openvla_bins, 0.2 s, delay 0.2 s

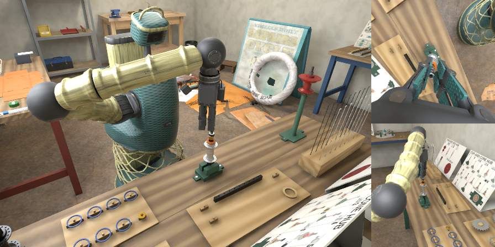R 71 0 772, 0 86 51, 20 -50 84, 15. Base. Camera 622, 0 -85 -52

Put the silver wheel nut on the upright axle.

127 132 131 128 128 128 20 128 128 128
